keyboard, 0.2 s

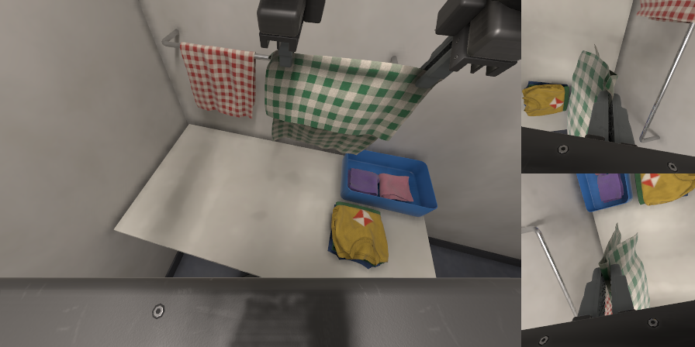R 254 158 287, 11 91 40, -25 42 -87, 9. L 44 159 347, 12 91 41, 25 -42 87, 3. Base. Head 0 56. Camera 759, 0 83 56, 100 0 0

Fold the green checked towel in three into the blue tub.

R> x4 L> z2
